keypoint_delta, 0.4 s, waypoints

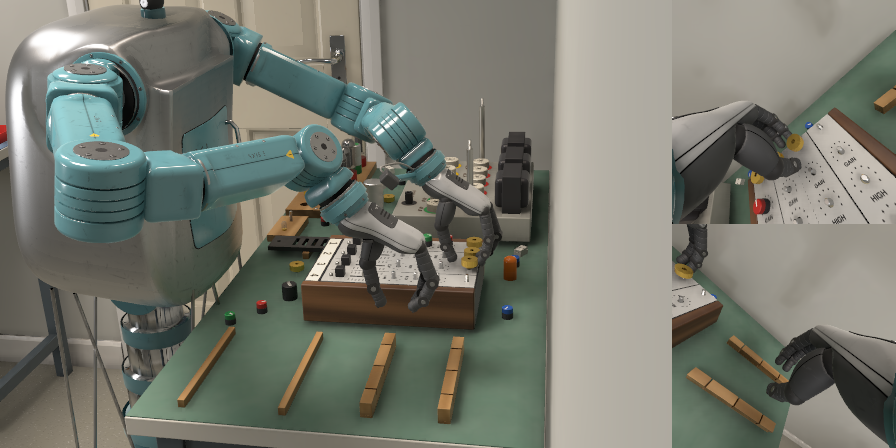R 52 513 1057, 0 100 0, 97 0 -23, 30, tips 15 24 124, 24 69 126, 6 69 125. L 172 555 1287, 1 100 0, -98 1 22, 29, tips 15 -26 124, 24 -70 126, 6 -68 125. Base. Camera 643, -2 36 93, 100 6 0

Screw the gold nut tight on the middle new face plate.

R500500499t500500500i500501500m500500500 L500500470504501499495501500t500500500i499503499m500500500 B500500500
